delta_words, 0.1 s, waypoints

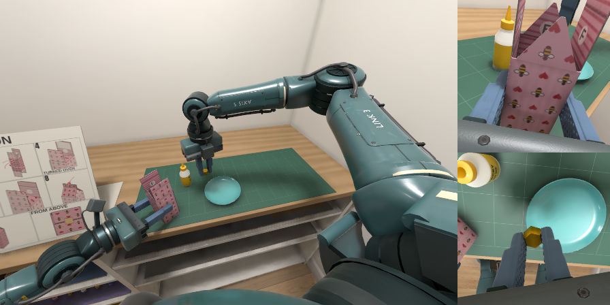R -77 338 368, 0 100 0, 85 0 53, 19. L -197 384 276, 61 17 78, 79 0 -62, 51. Base. Camera 1251, 0 59 81, 100 0 0

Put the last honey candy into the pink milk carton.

R left 57 up 64 near 41 ccw 11 close 2 L right 0 tipaway 0 close 1
